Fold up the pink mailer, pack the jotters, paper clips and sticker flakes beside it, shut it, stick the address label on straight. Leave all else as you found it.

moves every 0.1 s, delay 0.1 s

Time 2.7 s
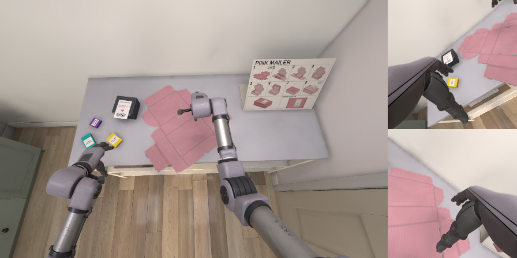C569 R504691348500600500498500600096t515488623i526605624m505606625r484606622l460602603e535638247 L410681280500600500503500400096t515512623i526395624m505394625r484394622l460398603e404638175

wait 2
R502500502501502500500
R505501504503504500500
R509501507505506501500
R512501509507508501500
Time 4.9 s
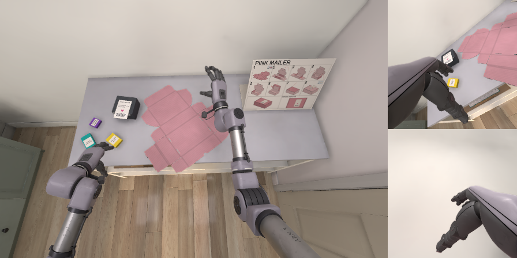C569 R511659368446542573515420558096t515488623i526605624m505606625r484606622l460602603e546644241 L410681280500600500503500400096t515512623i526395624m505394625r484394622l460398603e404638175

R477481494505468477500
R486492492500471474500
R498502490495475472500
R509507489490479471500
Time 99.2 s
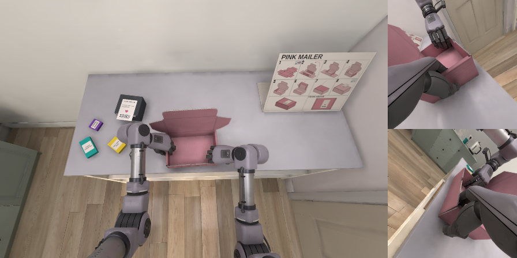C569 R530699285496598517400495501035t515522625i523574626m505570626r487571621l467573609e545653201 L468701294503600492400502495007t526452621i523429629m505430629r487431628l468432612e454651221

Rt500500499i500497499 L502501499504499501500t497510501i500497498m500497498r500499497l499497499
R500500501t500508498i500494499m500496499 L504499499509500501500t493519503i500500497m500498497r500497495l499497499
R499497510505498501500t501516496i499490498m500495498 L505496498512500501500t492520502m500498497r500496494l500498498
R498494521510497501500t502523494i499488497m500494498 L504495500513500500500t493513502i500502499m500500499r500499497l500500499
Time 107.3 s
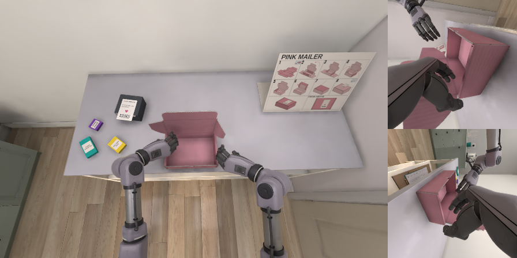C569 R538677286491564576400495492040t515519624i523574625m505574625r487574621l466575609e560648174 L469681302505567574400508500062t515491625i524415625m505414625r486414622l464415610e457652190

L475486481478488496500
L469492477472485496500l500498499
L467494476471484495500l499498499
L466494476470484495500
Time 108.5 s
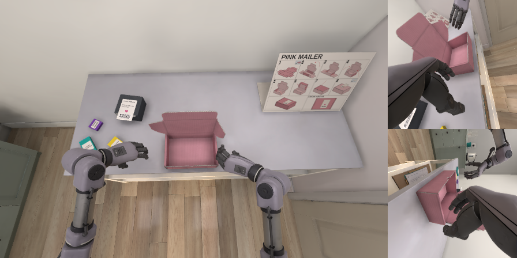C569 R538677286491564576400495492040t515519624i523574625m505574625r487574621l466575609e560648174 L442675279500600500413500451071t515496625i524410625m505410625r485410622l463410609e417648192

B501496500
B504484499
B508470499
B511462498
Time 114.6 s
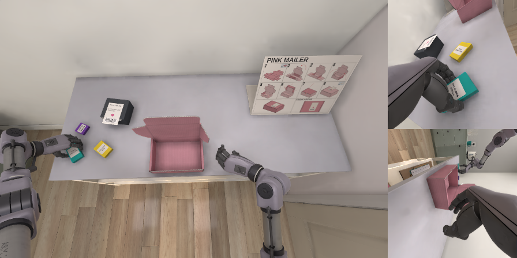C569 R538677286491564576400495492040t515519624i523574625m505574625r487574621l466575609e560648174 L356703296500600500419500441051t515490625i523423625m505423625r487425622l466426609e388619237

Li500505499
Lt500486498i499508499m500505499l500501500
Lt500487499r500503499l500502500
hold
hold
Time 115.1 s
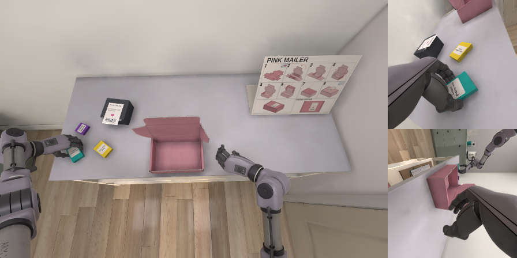C569 R538677286491564576400495492040t515519624i523574625m505574625r487574621l466575609e560648174 L356703296500600500419500441049t515488624i523424625m505424625r487424622l467429609e388619237

hold
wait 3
L500498500
L501487500
L502474499
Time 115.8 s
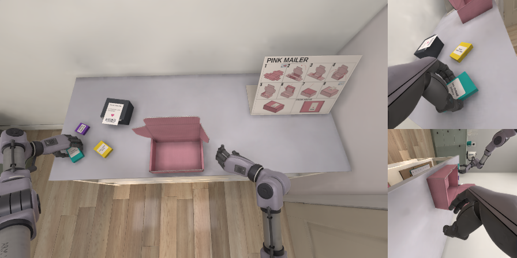C569 R538677286491564576400495492040t515519624i523574625m505574625r487574621l466575609e560648174 L356701296500600500420500441049t515488624i523424625m505424625r487424622l467429609e387620234

L509463497
L517457496
L532460494
L547467491501501499500
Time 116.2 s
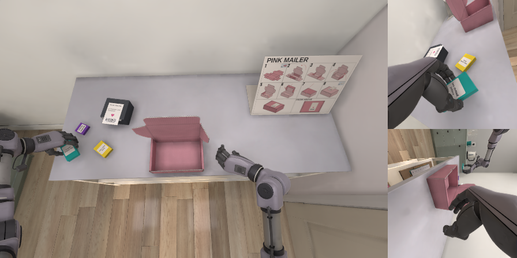C569 R538677286491564576400495492040t515519624i523574625m505574625r487574621l466575609e560648174 L363684295499600500420499441049t515488624i523424625m505424625r487424622l467429609e378618213

L559478488500503499500
L565485487500503499500
L565490488501503499500
L565492488501503499500
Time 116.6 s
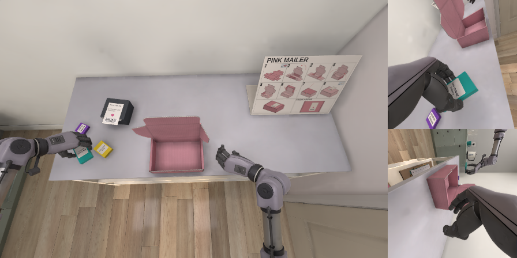C569 R538677286491564576400495492040t515519624i523574625m505574625r487574621l466575609e560648174 L388677289499600500417499444049t515488624i523424625m505424625r487424622l467429609e374613199

L566494488500503499500
L565497488500503499500
L565498488
L564499487500502499500
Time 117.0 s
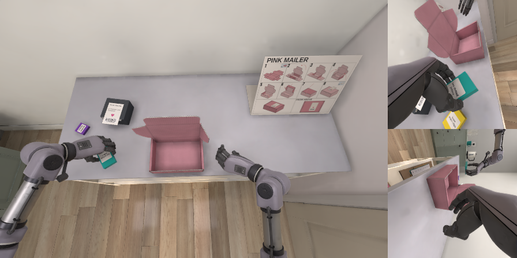C569 R538677286491564576400495492040t515519624i523574625m505574625r487574621l466575609e560648174 L413676284500600500415500447049t515488624i523424625m505424625r487424622l467429609e380621194

L565500489500504499500
L565501491500505499500
L562503498500510499500
L556507507500517499500
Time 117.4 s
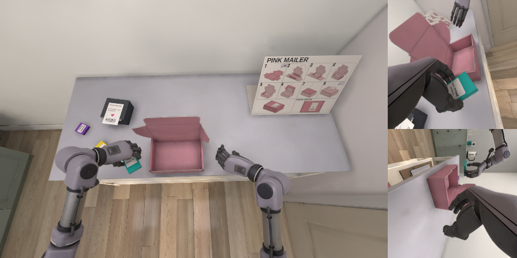C569 R538677286491564576400496492040t515519624i523574625m505574625r487574621l466575609e560648174 L442676280501600500411501454049t515488624i523424625m505424625r487424622l467429609e418648194

L555509515501523499500
L555510518501525498500
L550509517500523498500
L541508514500520499500
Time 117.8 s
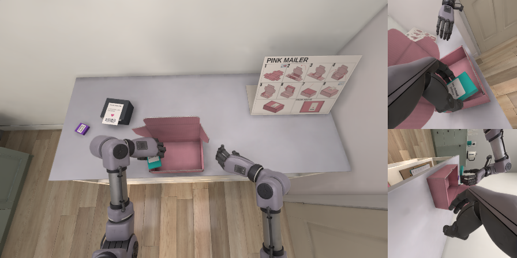C569 R538677286491564577400496492040t515519624i523574625m505574625r487574621l466575609e560648174 L464680286503600500401503485049t515488624i523424625m505424625r487424622l467429609e452653210

L526504509500513499500
hold
L501500500
L499500500
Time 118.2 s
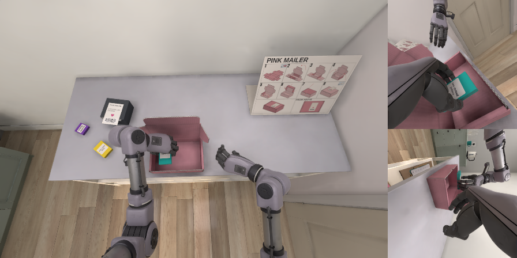C569 R538677286491564576400495492040t515519624i523574625m505574625r487574621l466575609e560648174 L471681288504600500400504497049t515488624i523424625m505424625r487424622l467429609e461651215

L500501500
L500513500500500501500
L500530499500500502500
L501540498500500503500
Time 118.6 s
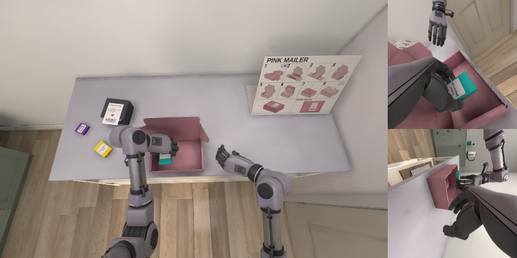C569 R538677286491564576400495492040t515519624i523574625m505574625r487574621l466575609e560648174 L471687288503600500400503497049t515488624i523424625m505424625r487424622l467429609e461651214

L501538499500499503500
L501530500
L500523500501500501500
L499513500
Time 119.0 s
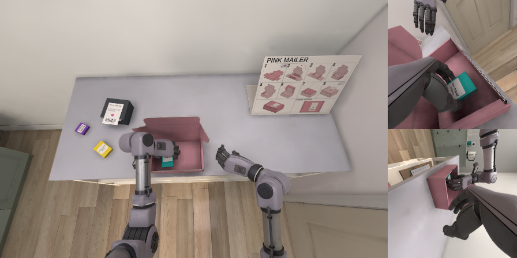C569 R538677286491564576400495492040t515519624i523574625m505574625r487574621l466575609e560648174 L471700288500600500400500496049t515488624i523424625m505424625r487424622l467429609e461652213

hold
L500501500
hold
Lt500487499i500506500m500503500r500501500
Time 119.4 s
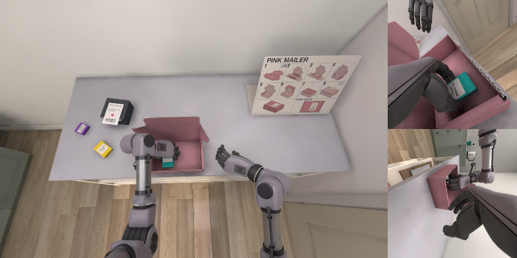C569 R538677286491564576400495492040t515519624i523574625m505574625r487574621l466575609e560648174 L471702288500600500400500496050t515489624i523424625m505423625r487424622l467429609e461652212

Lt500494500i500502500m500501500
Lt500501500i500500499m500500499r500500499
Li500499500m500499500r500499500l500499500
L500500500i500499500m500499500
Lt500501500i500499500m500499500r500499500l500498500
Lt500502500i500498500m500498500r500498500l499497500
Lt500505500i501494500m500494500r499494500l499493500
Lt500507500i501490500m500490500r499489500l498488500
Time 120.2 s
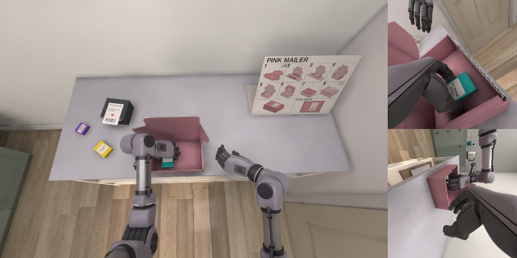C569 R538677286491564576400495492040t515519624i523574625m505574625r487574621l466575609e560648174 L471702288500600500400500496055t515492624i523421625m505421625r486422622l466426609e461652212

Lt500504500m500491500l498489501
Lt500501500
Lr500498500
Lt500499500l499498499
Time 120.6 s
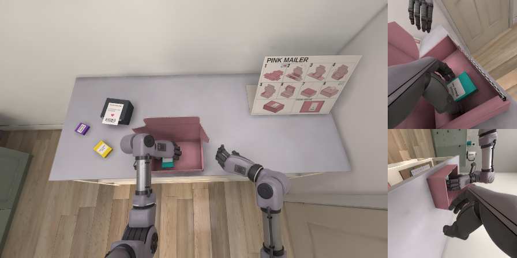C569 R538677286491564576400495492040t515519624i523574625m505574625r487574621l466575609e560648174 L471702288500600500400500496069t515496624i524412625m505411625r485411622l464413610e461652212

hold
hold
hold
hold
L500488500500500499500
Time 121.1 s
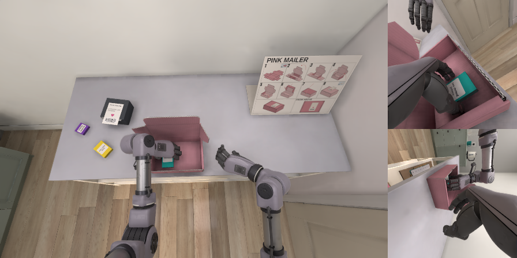C569 R538677286491564576400495492040t515519624i523574625m505574625r487574621l466575609e560648174 L471702288500600500400500496069t515496624i524412625m505411625r485411622l464415610e461652212

L500470500500500498500
L499456500500500497500
L499452500500499497500
L486458496499494498500
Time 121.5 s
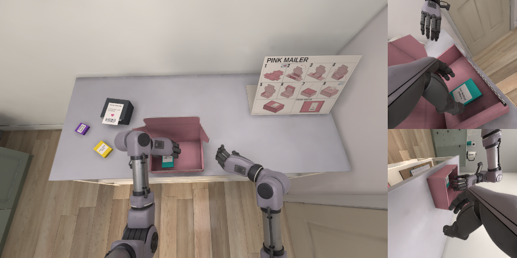C569 R538677286491564576400495492040t515519624i523574625m505574625r487574621l466575609e560648174 L471686288503600501400503496069t515496624i524412625m505411625r485411622l464415610e461652213

L469470490499485499500
L452482483499478501500
L443490479499474502500
L440494484499473502500
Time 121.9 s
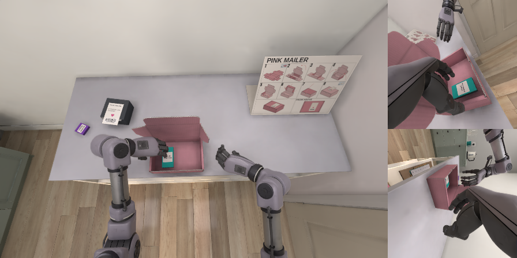C569 R538677286491564576400495492040t515519624i523574625m505574625r487574621l466575609e560648174 L454677282502600501405502469069t515496624i524412625m505411625r485411622l464415610e438653202

L439495492499475502500
L440497504500479501500
L441499515500483500500
L440502522500485500500
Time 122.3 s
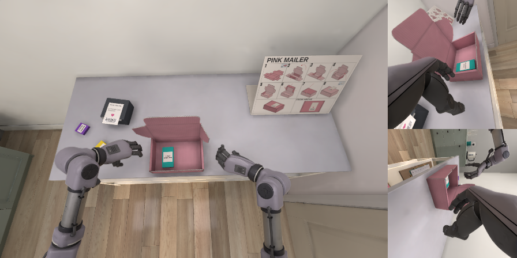C569 R538677286490564576400495492040t515519624i523574625m505574625r487574621l466575609e560648174 L430676283500600500419500441069t515496624i524412625m505411625r485411622l464415610e401640191

L440504525500485500500
L441508524501484500500
L443512523501484500500
L449518520500487501500
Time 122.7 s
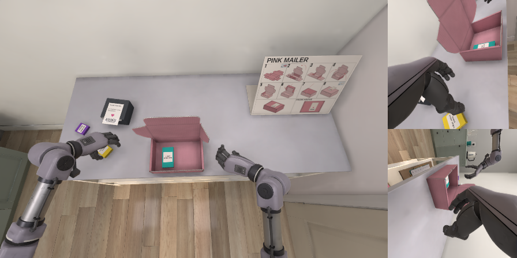C569 R538677286491564576400495492040t515519624i523574625m505574625r487574621l466575609e560648174 L405679293501600500434500425069t515496624i524412625m505411625r485411622l464415610e385627195

L459524517500490501500
L474527511501494501500
L484528506
L492522503
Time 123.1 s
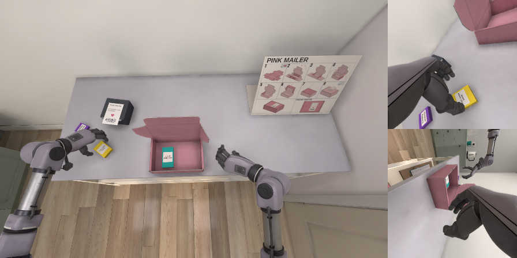C569 R538677286491564576400495492040t515519624i523574625m505574625r487574621l466575609e560648174 L392689298500600500442500418069t515496624i524412625m505411625r485411622l464415610e387630200

L496516502
L498509501
hold
hold
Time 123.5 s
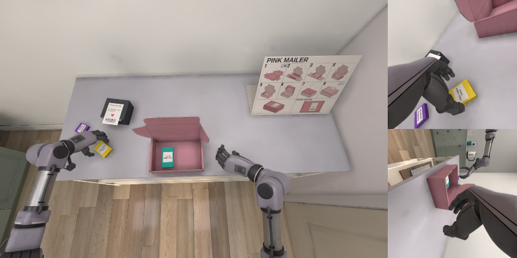C569 R538677286491564576400495492040t515519624i523574625m505574625r487574621l466575609e560648174 L391693299500600500442500419069t515496624i524412625m505411625r485411622l464415610e390632202

L500510499
L500520498500499500500
L501524499
L501520500
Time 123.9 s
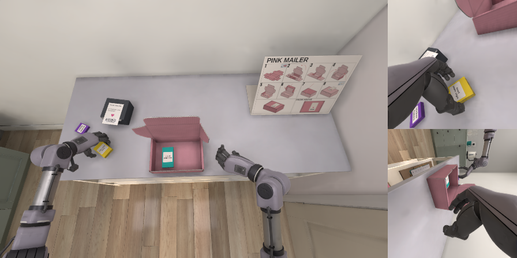C569 R538677286491564576400495492040t515519624i523574625m505574625r487574621l466575609e560648174 L391699298500600501443500418069t515496624i524412625m505411625r485411622l464415610e393635203

L500512500
hold
L499500500
hold
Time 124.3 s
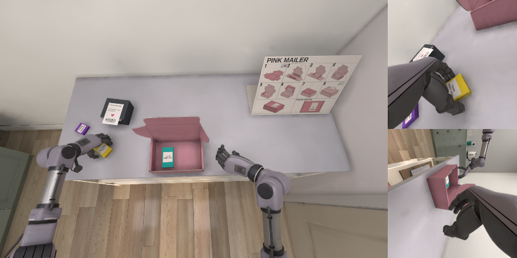C569 R538677286491564576400495492040t515519624i523574625m505574625r487574621l466575609e560648174 L391703298500600500443500418069t515496624i524412625m505411625r485411622l464415610e395636203

Lt500498500i500503500m500502500r500502500l500498499
Lt500495500i499506500m500505500r500505500l500502499
L500500500i499506500l500501499
Lt500495500i499506500m500505500r500505500
Lt500496500i499505500m500505500r500505500l501503499
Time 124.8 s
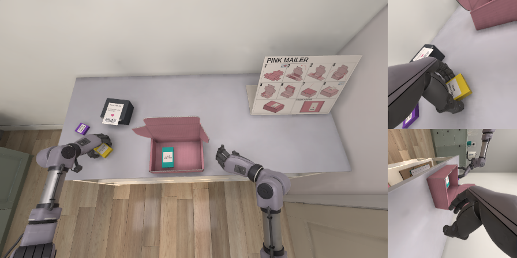C569 R538677286491564576400495492040t515519624i523574625m505574625r487574621l466575609e560648174 L391703298500600501443500418058t515491624i524418625m505416625r486416622l464417609e395636203

Lt500496500i500505500m500505500r500505500l501505500
Lt500496500i500505500m500505500r500505500l501505500
Lt500501500i500500501m500505500r500505500l501506500
Li500499500m500505500r500505500l501505500
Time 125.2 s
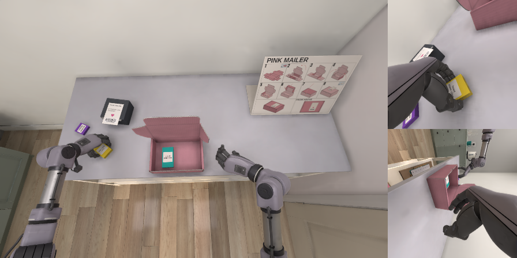C569 R538677286491564576400495492040t515519624i523574625m505574625r487574621l466575609e560648174 L391703298500600501443500418051t515489624i523422625m505422625r486422622l466423609e395636203

Lt500497500i500501500m500499500r500505500l501504500
Lt500490499i500504499m500499500r500501500
Lt501486499i499507500m500501500r500502500
Lt500486498i500506499r500503499
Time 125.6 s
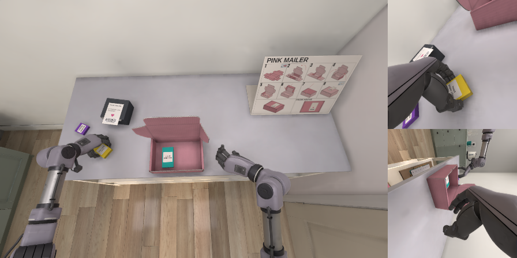C569 R538677286491564576400495492040t515519624i523574625m505574625r487574621l466575609e560648174 L391703298500600501443500418050t515488624i523423625m505422625r487423622l466427609e395636203

Lt500486499i499508499m500505499
Ll500502500
hold
Lr500503500
hold
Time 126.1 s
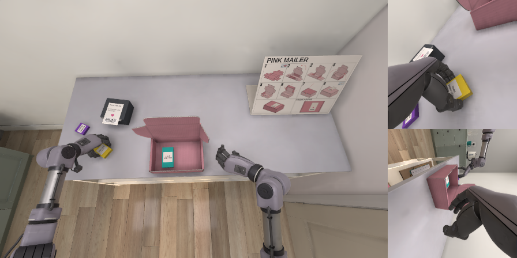C569 R538677286491564576400495492040t515519624i523574625m505574625r487574621l466575609e560648174 L391703298500600500443500418049t515488625i523424625m505423625r487424622l467429609e395636203

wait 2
L500498500
L501487500
L502474499
L506461497
L514454494500501500500
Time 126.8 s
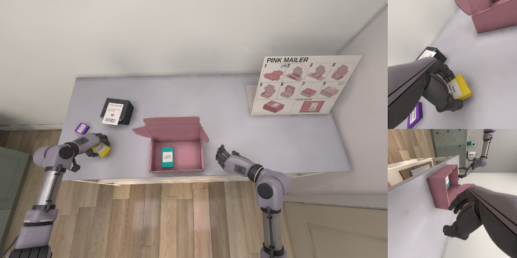C569 R538677286491564576400495492040t515519624i523574625m505574625r487574621l466575609e560648174 L391695298499600501443500418049t515488625i523424625m505423625r487424622l467429609e390632200

L530456488499506499500
L545466482499511499500
L554478479500514499500
L559486477500516500500
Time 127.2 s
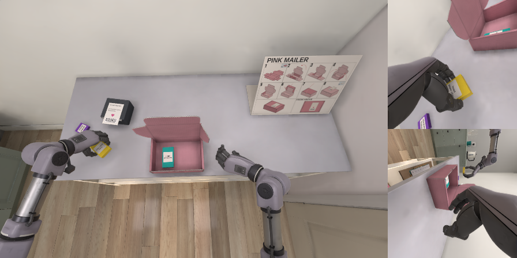C569 R538677286491564576400495492040t515519624i523574625m505574625r487574621l466575609e560648174 L405679292500600500434500424049t515488625i523424625m505423625r487424622l467429609e386628194

L560492477500516500500
L561496477500516499500
L561500479499516499500
L560502484499517499500
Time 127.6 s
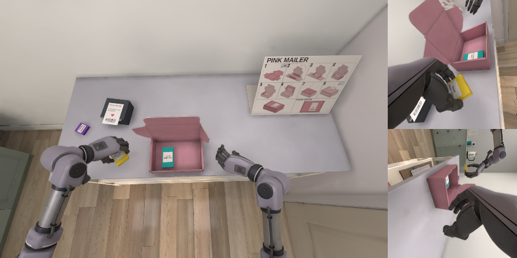C569 R538677286491564576400496492040t515519624i523574625m505574625r487574621l466575609e560648174 L430676283500600501419500441049t515488625i523424625m505423625r487424622l467429609e405642191

L559506496500520498500
L554509509500523498500
L553510516500525498500
L552509518500524497500
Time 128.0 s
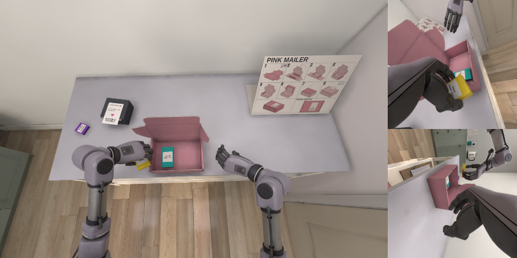C569 R538677286491564576400496492040t515519624i523574625m505574625r487574621l466575609e560648174 L453679282502600501406502467049t515488625i523424625m505423625r487424622l467429609e441653203

L546508516500522497500
L536506512501517498500
L521504507501510499500
hold
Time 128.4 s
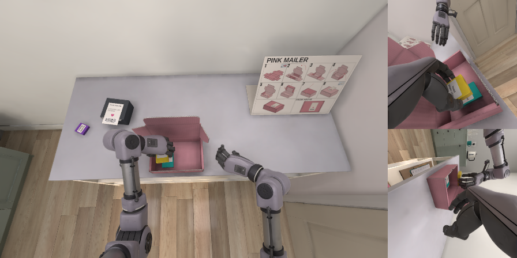C569 R538677286491564577400496492040t515519624i523574625m505574625r487574621l466575609e560648174 L471682288505600501400505495049t515488625i523424625m505423625r487424622l467429609e460652214

hold
hold
hold
hold
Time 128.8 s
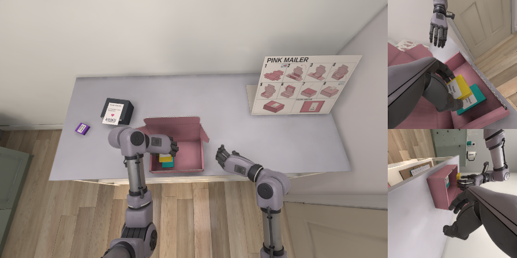C569 R538677286491564576400495492040t515519624i523574625m505574625r487574621l466575609e560648174 L471682288505600501400505496049t515488625i523424625m505423625r487424622l467429609e460652214

L500514500500500502500
L500528500500500504500
L501533499499499504500
L500529500500499503500
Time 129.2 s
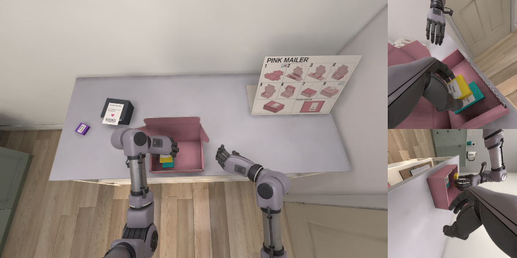C569 R538677286491564576400495492040t515519624i523574625m505574625r487574621l466575609e560648174 L471689288502600500400502496049t515488625i523424625m505423625r487424622l467429609e461652213

L500522500
L500516500
L500510500
hold
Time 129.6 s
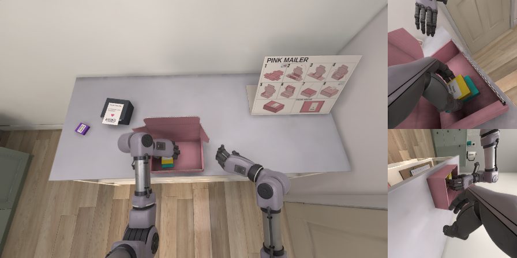C569 R538677286491564576400495492040t515519624i523574625m505574625r487574621l466575609e560648174 L471698288500600500400500495049t515488625i523424625m505423625r487424622l467429609e461652212

hold
Lt501485498
Lt501489499i500506499m500502500
Lt500496500i500502500m500501500r500501500
Lt500501500i500499500m500499500r500499500
Ll500499500
Lt500501500i500499500m500499500r500499500l500498500
Li500499500m500499500r500499500
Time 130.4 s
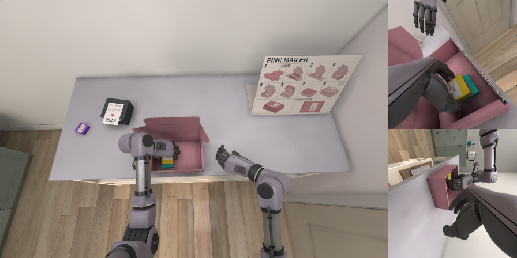C569 R538677286491564576400495492040t515519624i523574625m505574625r487574621l466575609e560648174 L471698288500600501400500495052t515489624i523422625m505422625r486422622l467428609e461652212

Lt500503500i500497500m500497500r500497500l499496500
Lt500506500i501492500m500493500r499492500l498492500
Lt500507500i501490500m500490500r499489500l497487500
Lt500504500r499492500l497488500
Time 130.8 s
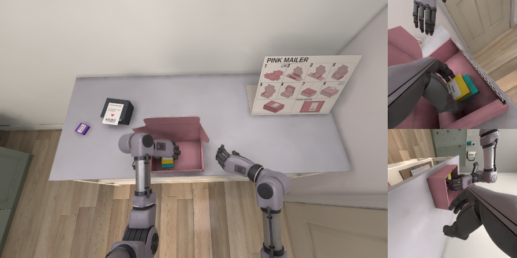C569 R538677286491564576400495492040t515519624i523574625m505574625r487574621l466575609e560648174 L471698288500600501400500495065t515495625i524414625m505415625r486415622l465418610e461652212

Lt500501500
Lm500499500
Lt500499500
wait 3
L500497500
